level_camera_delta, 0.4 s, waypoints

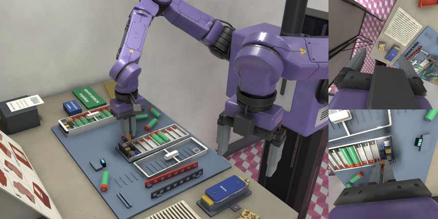R -111 637 939, 0 100 0, -82 0 -57, 11. L 164 438 558, 0 100 0, -80 0 60, 94. Base. Camera 1505, 0 51 86, 100 0 0

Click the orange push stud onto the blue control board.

R500506500500500501489 L500500499 B500500500
